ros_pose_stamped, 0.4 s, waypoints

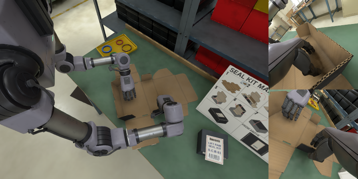R 460 -139 60, 0 0 -100, 16 99 0, 28, tips 15 26 124, 22 68 125, 5 68 125, -13 69 122, -33 70 109. L 301 37 17, 0 0 -100, 11 99 0, 65, tips 15 -7 124, 24 -87 126, 5 -87 125, -14 -87 122, -37 -88 109. Base. Camera 275 -452 841, 8 52 -85, 96 -26 -6
right_pose: {position: {x: 0.4603, y: -0.1386, z: 0.0604}, orientation: {x: 0.082, y: 0.997, z: 0.001, w: 0.000}}
right_gripper: {position: 0.0277}
right_thumb: {thumb_x: 0.0148, thumb_y: 0.0256, thumb_z: 0.1240}
right_index: {index_x: 0.0224, index_y: 0.0682, index_z: 0.1254}
right_middle: {middle_x: 0.0050, middle_y: 0.0684, middle_z: 0.1255}
right_ring: {ring_x: -0.0127, ring_y: 0.0688, ring_z: 0.1217}
right_little: {little_x: -0.0328, little_y: 0.0696, little_z: 0.1095}
left_pose: {position: {x: 0.3009, y: 0.0367, z: 0.0170}, orientation: {x: 0.057, y: 0.998, z: -0.002, w: 0.001}}
left_gripper: {position: 0.0650}
left_thumb: {thumb_x: 0.0152, thumb_y: -0.0068, thumb_z: 0.1243}
left_index: {index_x: 0.0241, index_y: -0.0866, index_z: 0.1257}
left_middle: {middle_x: 0.0050, middle_y: -0.0869, middle_z: 0.1250}
left_ring: {ring_x: -0.0144, ring_y: -0.0872, ring_z: 0.1219}
left_little: {little_x: -0.0366, little_y: -0.0876, little_z: 0.1095}
base: {forward: 0.0000, left: 0.0000, turn_left: 0.000}

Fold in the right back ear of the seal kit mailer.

right_pose: {position: {x: 0.4594, y: -0.1380, z: 0.0604}, orientation: {x: 0.082, y: 0.997, z: 0.001, w: 0.000}}
right_gripper: {position: 0.0187}
right_thumb: {thumb_x: 0.0148, thumb_y: 0.0296, thumb_z: 0.1240}
right_index: {index_x: 0.0224, index_y: 0.0632, index_z: 0.1254}
right_middle: {middle_x: 0.0050, middle_y: 0.0634, middle_z: 0.1255}
right_ring: {ring_x: -0.0127, ring_y: 0.0639, ring_z: 0.1217}
right_little: {little_x: -0.0318, little_y: 0.0646, little_z: 0.1095}
left_pose: {position: {x: 0.2979, y: 0.0399, z: 0.0037}, orientation: {x: 0.055, y: 0.998, z: 0.008, w: -0.001}}
left_gripper: {position: 0.0686}
left_thumb: {thumb_x: 0.0142, thumb_y: -0.0040, thumb_z: 0.1253}
left_index: {index_x: 0.0241, index_y: -0.0875, index_z: 0.1258}
left_middle: {middle_x: 0.0050, middle_y: -0.0882, middle_z: 0.1269}
left_ring: {ring_x: -0.0147, ring_y: -0.0867, ring_z: 0.1219}
left_little: {little_x: -0.0364, little_y: -0.0876, little_z: 0.1095}
